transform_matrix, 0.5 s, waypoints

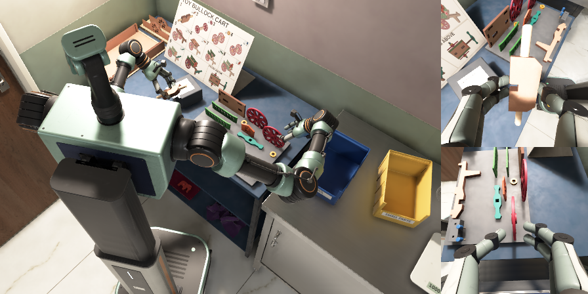R 472 -460 132, 27 51 -82, 88 -47 0, 28, tips 0 -23 145, 12 23 146, -12 23 146. L 573 52 172, -1 -61 -79, -100 -1 2, 42, tips 0 45 146, 12 -14 146, -12 -14 146. Base. Camera -459 -390 1367, 54 12 -83, 21 -98 0
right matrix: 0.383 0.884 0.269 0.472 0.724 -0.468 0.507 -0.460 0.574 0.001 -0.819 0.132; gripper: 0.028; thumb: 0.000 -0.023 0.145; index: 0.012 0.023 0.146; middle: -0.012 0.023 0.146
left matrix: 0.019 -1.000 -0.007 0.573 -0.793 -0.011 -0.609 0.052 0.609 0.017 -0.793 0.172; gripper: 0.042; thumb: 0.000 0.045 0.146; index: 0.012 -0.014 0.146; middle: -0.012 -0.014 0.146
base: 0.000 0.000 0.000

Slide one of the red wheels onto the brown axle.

right thumb: 0.000 -0.023 0.146
left matrix: 0.382 -0.923 -0.048 0.579 -0.706 -0.258 -0.660 0.034 0.596 0.285 -0.750 0.174; gripper: 0.027; thumb: 0.000 0.021 0.142; index: 0.012 0.002 0.139; middle: -0.012 0.002 0.139
